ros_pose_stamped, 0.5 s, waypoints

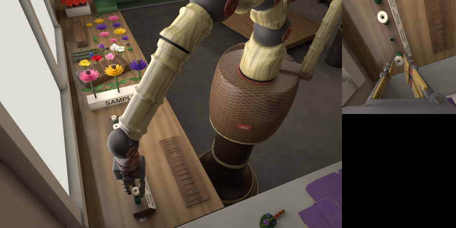R 620 -336 990, -1 0 -100, -35 94 0, 29. Base. Camera 936 -107 1772, -65 -21 -73, -30 95 0
pose: {position: {x: 0.6196, y: -0.3362, z: 0.9898}, orientation: {x: 0.178, y: -0.984, z: -0.001, w: 0.005}}
gripper: {position: 0.0292}
base: {forward: 0.0000, left: 0.0000, turn_left: 0.000}

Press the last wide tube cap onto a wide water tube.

pose: {position: {x: 0.6192, y: -0.3366, z: 0.9566}, orientation: {x: 0.178, y: -0.984, z: 0.000, w: 0.003}}
gripper: {position: 0.0211}
base: {forward: 0.0001, left: 0.0001, turn_left: 0.000}
